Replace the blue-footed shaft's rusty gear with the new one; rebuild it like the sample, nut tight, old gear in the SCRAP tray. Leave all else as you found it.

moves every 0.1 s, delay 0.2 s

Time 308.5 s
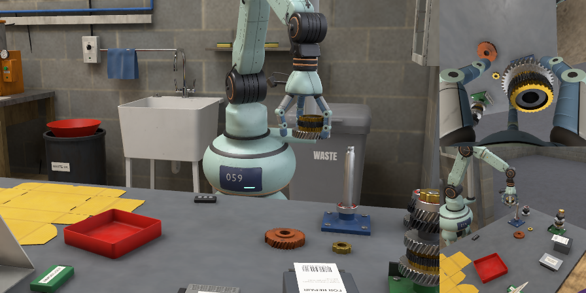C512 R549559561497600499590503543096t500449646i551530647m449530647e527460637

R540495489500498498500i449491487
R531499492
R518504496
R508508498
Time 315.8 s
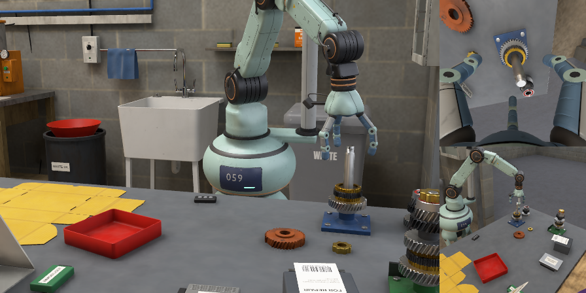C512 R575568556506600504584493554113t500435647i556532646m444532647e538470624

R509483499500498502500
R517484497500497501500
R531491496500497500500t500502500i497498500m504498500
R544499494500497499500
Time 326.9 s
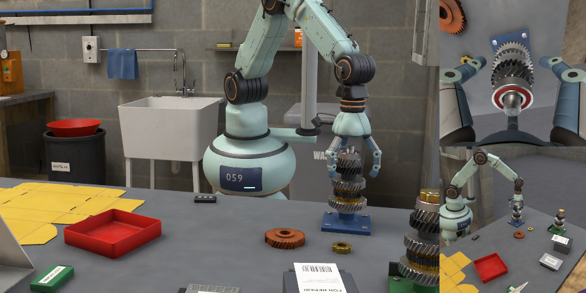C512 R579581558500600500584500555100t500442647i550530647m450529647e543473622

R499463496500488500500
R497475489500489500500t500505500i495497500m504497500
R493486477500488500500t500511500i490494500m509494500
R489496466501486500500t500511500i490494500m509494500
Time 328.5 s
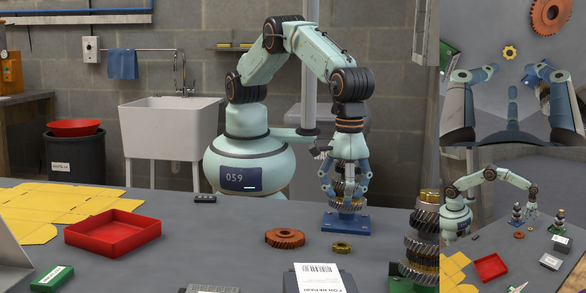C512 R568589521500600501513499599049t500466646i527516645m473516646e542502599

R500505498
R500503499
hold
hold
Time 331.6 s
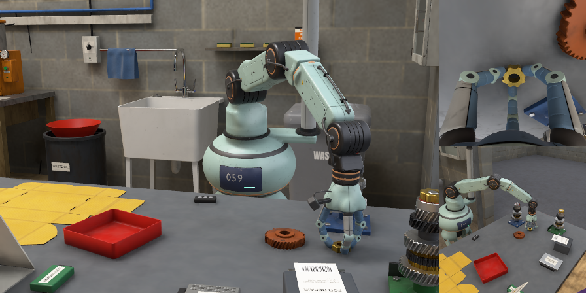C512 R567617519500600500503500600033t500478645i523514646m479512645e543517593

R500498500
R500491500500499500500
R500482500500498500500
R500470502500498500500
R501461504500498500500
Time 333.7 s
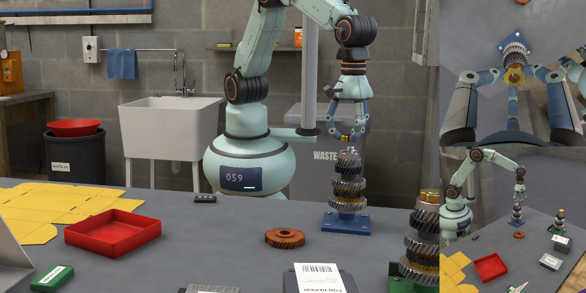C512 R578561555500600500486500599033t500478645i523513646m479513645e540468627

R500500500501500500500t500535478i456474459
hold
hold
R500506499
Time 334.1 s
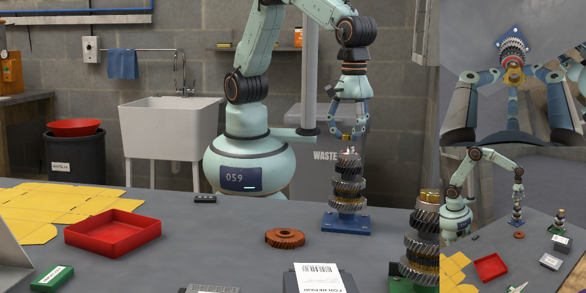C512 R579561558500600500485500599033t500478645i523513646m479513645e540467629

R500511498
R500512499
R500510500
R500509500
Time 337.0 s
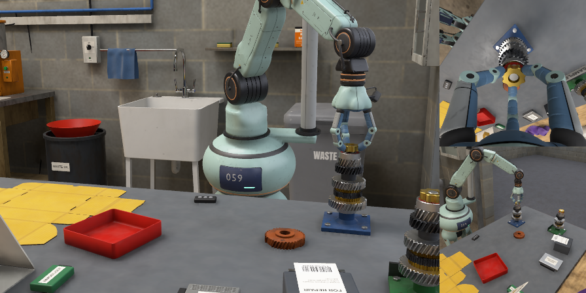C512 R579568558500600500495500400033t500477645i523513645m479512645e541469627

R501501499500554500500
R500501499500555500500
R500501498500555500500
R500501499500555500500
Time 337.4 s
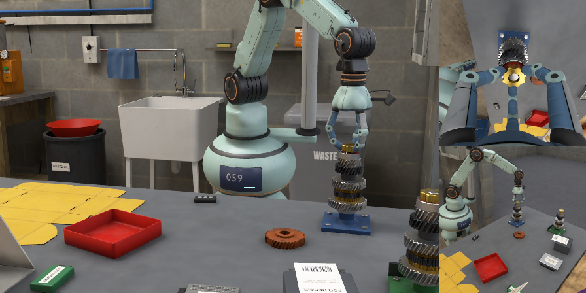C512 R579568558500600500425500433033t500477645i523513645m479512645e541468627

R499501499500555500500
R499501499500555500500
R499501499501554500500
R498501500501551500500t501528485i463479473m535482475
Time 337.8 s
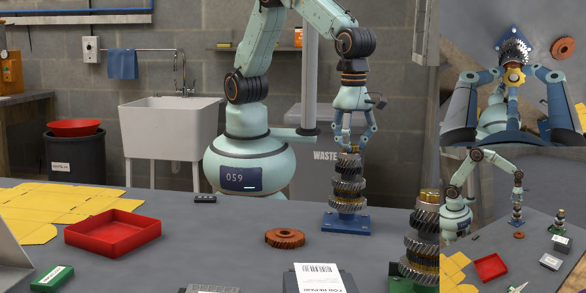C512 R580568558501600499400501508033t500477645i523512645m479512645e541469627

R498501500500533501500t500510496i485492494m514493494
R498501500500513501500t500499500i501500500m499500500
R498501500500503500500t500497500i502501500m498502500
Rt500496500i504503500m496503500
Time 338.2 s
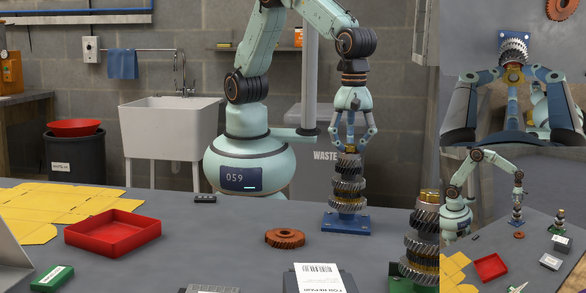C512 R580568558500600500427500568033t500476645i523512645m479512645e541469627

R499501500t500492500i507505500m493505500
Rt500491501i505504501m492506501
Rt500494501m495503501
R500500500500495500500
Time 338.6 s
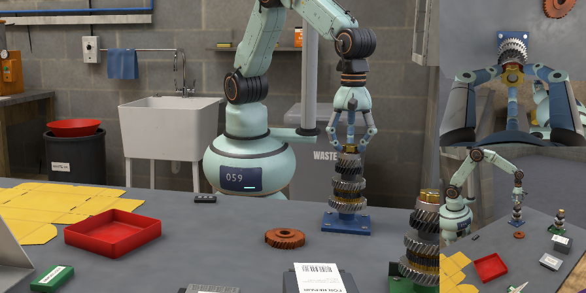C512 R579568558500600500429500570044t500470646i527515646m475515646e541469627

R500500500500474500500
R500500500500454500500t500501500
R500500500500445500500
R500500500500443500500
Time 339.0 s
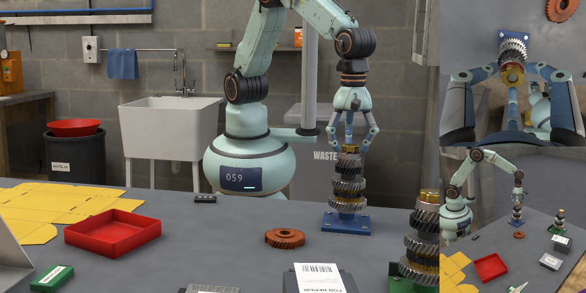C512 R579568558500600500418500558054t500464647i530517647m470518647e541469627

R500500500500444500500
R500500500501444500500
R500500500501443500500
R500500500500443500500
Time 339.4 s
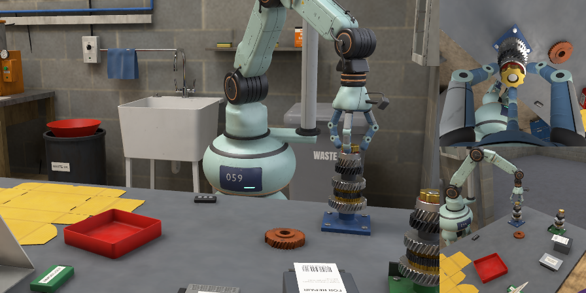C512 R579568558500600499402500479054t500465647i530517647m470518647e541469627

R500499500500443500500
R500499500500443500500
R500500500500443500500
R500500500500443500500
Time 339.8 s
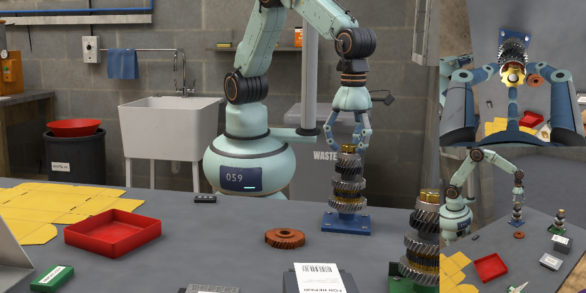C512 R579568558500600500451500413054t500465647i530517647m470518647e541469627

R500500500500444500500
R500500500500444500500
R500500500501443500500
R500500500501443500500
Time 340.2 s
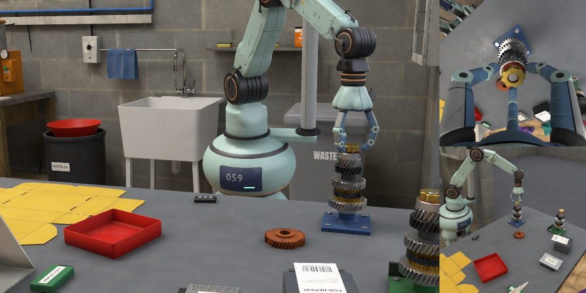C512 R579568558500600499533499406054t500465647i530517647m470518647e541469627

R500500500500443500500
R500500500500443500500
R500500500500444500500
R500500500500444500500t500507500i494497500m506496500
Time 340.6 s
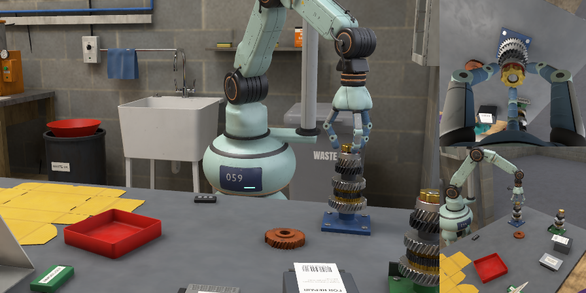C512 R579568558500600500593500462054t500465647i530517647m470518647e541469627

R500500500500444500500t500502500i498499500m502499500
R500500500500448500500t500513496i484491494m516491494
R500500500500468500500t500505500i496498500m505497500
Ri497498501
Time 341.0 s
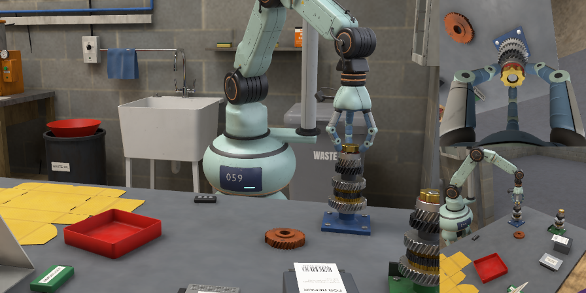C512 R579568558500600500590500544047t500469647i527516647m473516647e541469627

Rt500507498i492495498m510495497
Rt500523488i472483482m529484482
R501500501500505500500t500527485i467481477m534481476
R501500501500523500500i469482478m533482478
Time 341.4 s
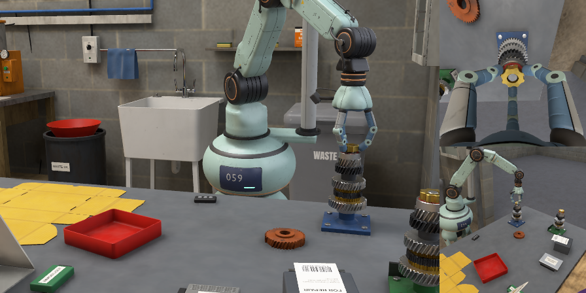C512 R579567558500600500574500567038t500473647i523513646m476513647e541469627

R500499501500542500500t500528485i467482476m534481476
R500499501500551500500t500531482i463480471m537479471
R501499501500553500500t500534479i460478466m540477466
R501499501500552500500t500535478i458478464m542476464
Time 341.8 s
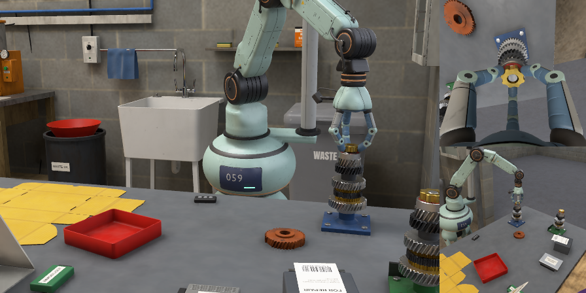C512 R579568558500600500592500540034t500474645i522511645m478513645e541469627

R501499500500552500500
R501499500500552500500m542475463
R500499500500551500500
R500499500500552500500
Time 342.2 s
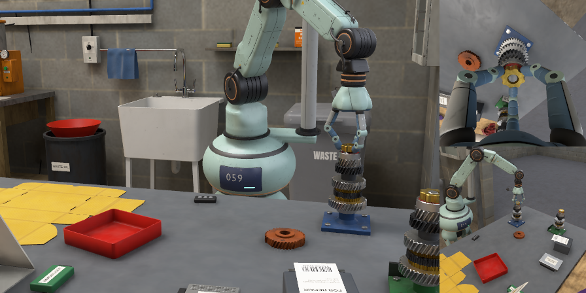C512 R579568558500600500596500473033t500475645i521511645m478513645e541469627

R500499500500552500500
R500499500500552500500i457482464m539472463
R500499500500552500500
R500499500500551500500i456483464m539470463
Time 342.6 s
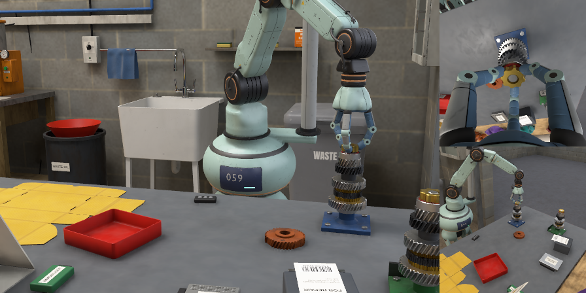C512 R579568558500600500541500409033t500476644i523508645m480516645e541469627

R500498500500552500500
R499498500500552500500i455484464m539470463
R499499500500553500500
R499499501500552500500
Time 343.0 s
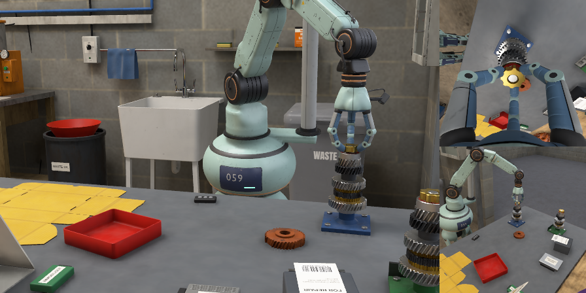C512 R580568558500600500466500406033t500476644i522509644m480515645e541469627

R499499501500552500500
R499499501500552500500t500533480i455485464m539470463
R499499501500552500500
R499499502500552500500
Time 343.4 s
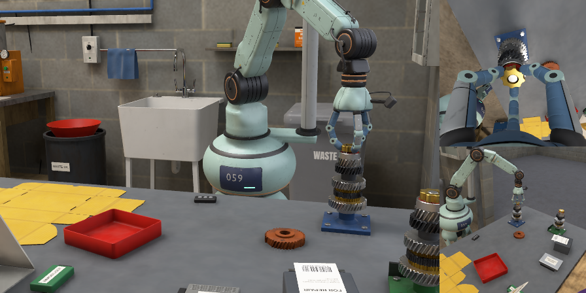C512 R580568558500600500410500457033t500476644i522509644m479515645e541469627

R499499502500552500500
R499499502500552500500
R500499502500547500500t500525487i464488476m531476476
R500499502500529500500t500508497i488497496m510492496
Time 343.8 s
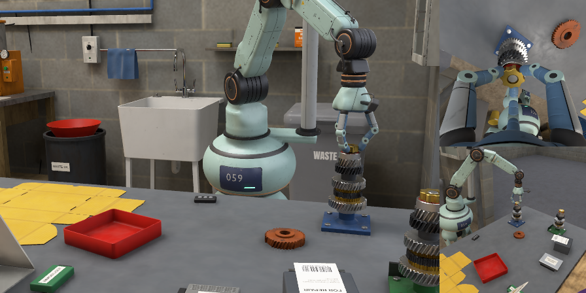C512 R579568558501600500405501533033t500476644i521510644m479514645e541469627

Rt500499500i501500500m500501500
R501499502500502500500t500497500i503502500m498502500
Rt500495500i505504500m496503500
Rt500493501i506506501m493502501
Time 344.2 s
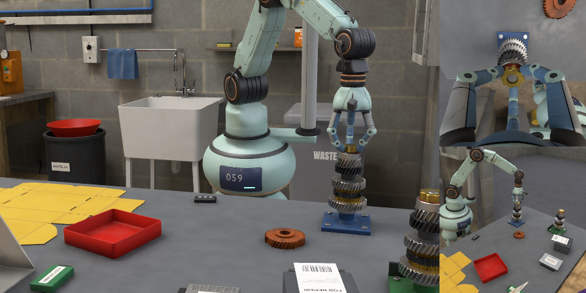C512 R579568558501600500429501571035t500474645i523510645m478515646e541469627

Rt500492501i506507501
R500500500500494500500t500496501i504505501
R499500500500474500500
R499500500500454500500m499500500
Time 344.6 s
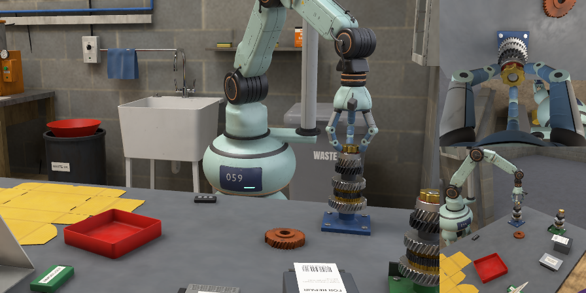C512 R579568558501600500430501571047t500468645i528514646m473517646e541469627

R500500500500445500500m499500500
R500500500500443500500
R500500500500443500500
R500500500500444500500
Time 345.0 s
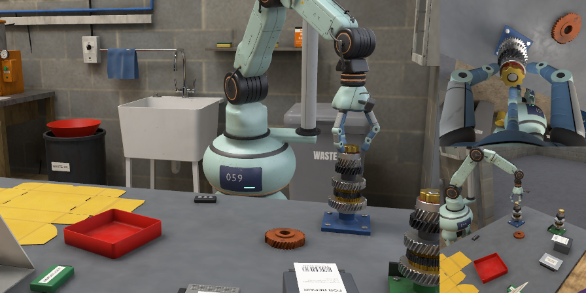C512 R579568558501600500402501521053t500465646i531518646m471518646e541469627

R500500500500444500500
R500500500500443500500
R500500500500443500500
R500500500500443500500
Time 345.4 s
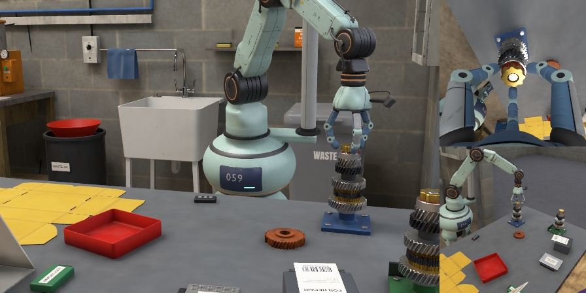C512 R579568558500600500419500441054t500465646i531518646m470518646e541469627

R500500500500444500500
R500500500500443500500
R500500500500443500500
R500500500500443500500
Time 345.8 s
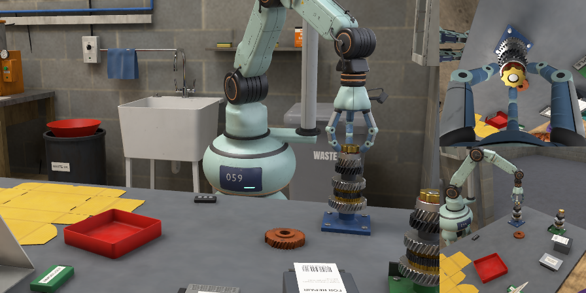C512 R579568558500600500490500400054t500465646i531518646m470518646e541469627

R500500500500444500500
R500500500500443500500
R500500500500443501500
R500500500500443501500
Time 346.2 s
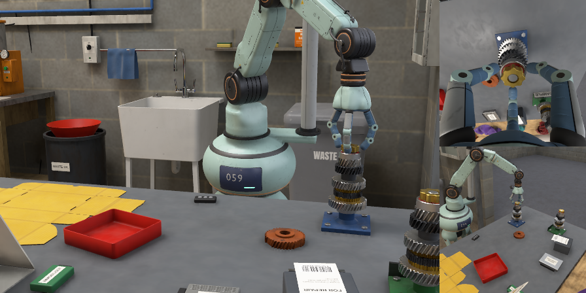C512 R579568558501600500568499427054t500465646i531518646m470518646e541469627

R500500500500443500500
R500500500500443500500t500506500i494497500m506496500
R500500500500443500500t500511500i490494500m510494500
R500500500500449500500
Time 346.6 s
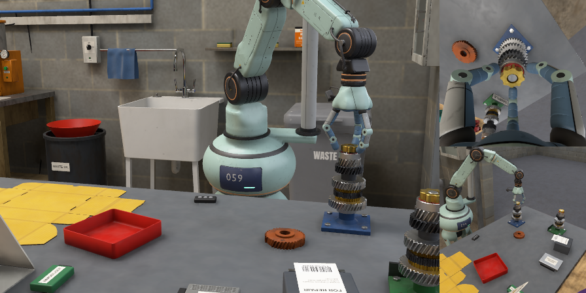C512 R579568558500600500600500503054t500465646i531518646m470518646e541469627

R500500500500470500500t500505499i493496498m507496498
R500500500500489500500t500517492i478487488m523487487
Rt500526486i468481478m534481477
Rt500525487i470482480m532482479
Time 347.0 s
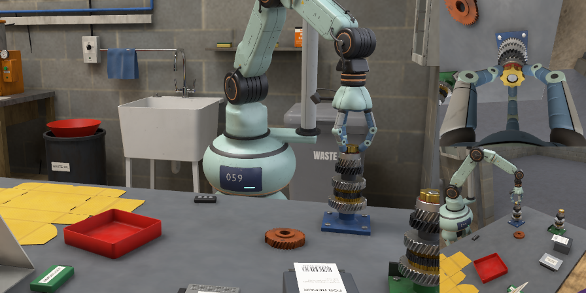C512 R579568558500600500576500565038t500473647i523514647m476513647e541469627

R501499500500505500500t500529483i465480474m537479472
R501499500500524500500t500525486i469483479m533481477
R500499500500542500500
R500499500500551500500t500529484i464482475m536478473
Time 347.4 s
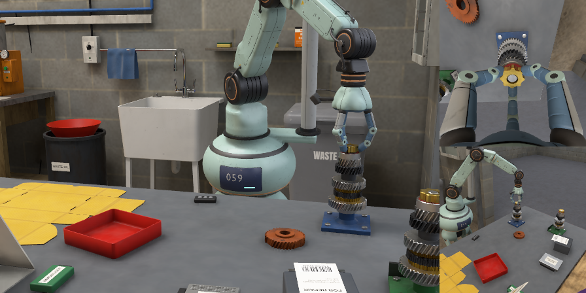C512 R579568558500600500576500565034t500475645i522511645m478513646e541469627

R500499500500552500500t500532481i461480469m539476467
R500499500500552500500t500535478i458478464m542474462
R500499500500552500500
R500499500500552500500
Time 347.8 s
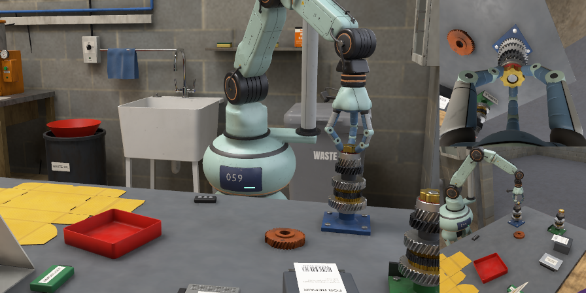C512 R579568558500600500599500511034t500476645i522511645m479513646e541469627

R500499500500552500500
R500499500500552500500
R500499500500551500500
R499499500500552500500i458479465
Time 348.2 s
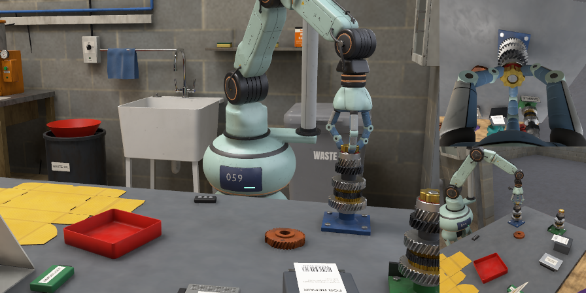C512 R579568558500600500572500431033t500476645i522511645m479513645e541469627

R499499500500552500500
R499499500500552500500
R499499500500552500500
R499499501500552500500
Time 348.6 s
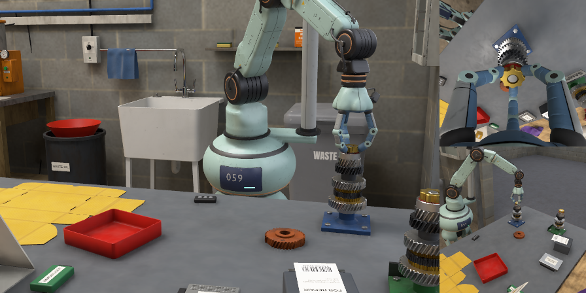C512 R579568558500600500503500400033t500476645i522511645m479514645e541469627

R499499501500552500500t500534478i457480465m541473462
R499499501500552500500
R499499501500552500500
R499499501500552500500
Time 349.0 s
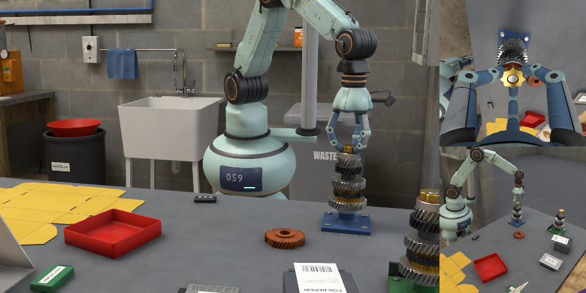C512 R580568558500600500433500426033t500476645i522512645m479514645e541469627

R499499501500552500500
R499499502500552500500
R499499502500551500500
R500499502500552500500
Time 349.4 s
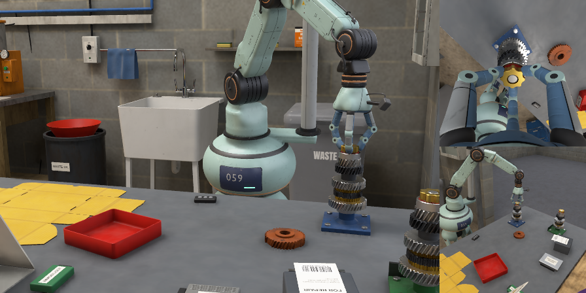C512 R579568558500600500400500495033t500476645i522512645m478513645e541469627

R500499502500547500500t500525486i467484478m532479476
R500499502500529500500t500508497i489495496m511493496
R500499502500511500500t500499500i501500500m499500500
Rt500497500i502502500m497502500
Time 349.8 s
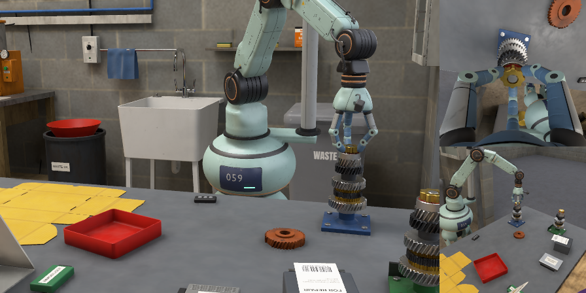C512 R579568558500600500423500564033t500476645i522512645m478513646e541469627

Rt500495500i504503500m495503500
Rt500493500i506505500m493504500
Rt500492501i506505501
Rt500496501i504503501
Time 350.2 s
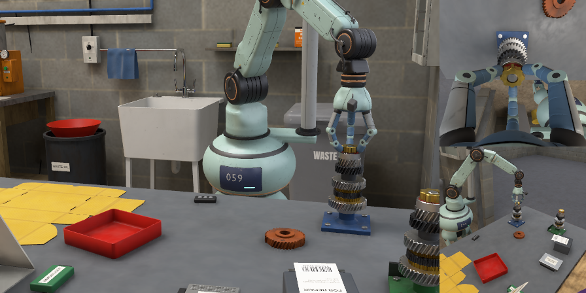C512 R579568558500600500429500571041t500472645i525513646m476515646e541469627

R500500500500491500500
R500500500500469500500t500500501
R500500500500450500500
R500500500500442500500
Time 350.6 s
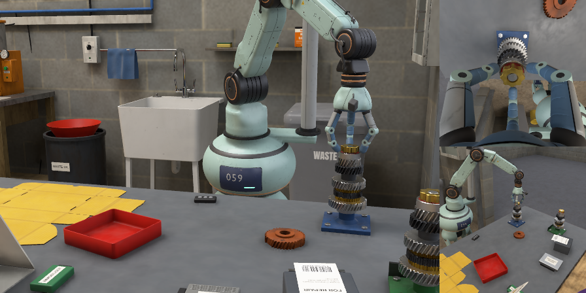C512 R579568558500600500426500567054t500465646i531517646m470518646e541469627

R500500500500441500500
R500500500500441500500
R500500500500442500500
R500500500501442500500
